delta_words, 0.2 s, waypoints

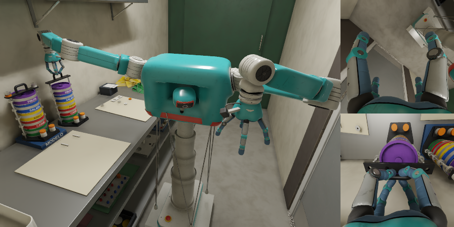R -703 358 1193, -1 100 6, -91 2 -42, 12, tips 0 -12 121, 13 0 121, 0 13 121, -13 0 121. L 224 356 506, 0 100 0, -95 0 32, 126, tips 0 73 123, 73 0 123, 0 -73 123, -73 0 123. Base. Camera 696, 0 47 88, 100 0 0

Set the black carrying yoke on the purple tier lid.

R right 1 down 8 close 12t500525481i464500468m501464468r534500472 L right 0 tipaway 0 B500500500
